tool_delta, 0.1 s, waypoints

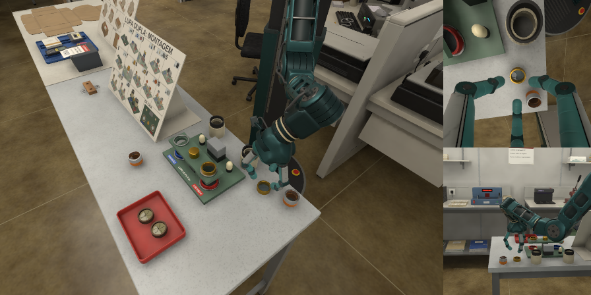R 127 520 390, 0 100 0, 100 0 -7, 48, tips 0 -34 152, 28 16 151, -27 16 151. Base. Camera 588, 1 73 69, 100 -1 0

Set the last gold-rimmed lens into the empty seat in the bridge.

R500500540500500500502t500500501i499500502m500500502 B500500500
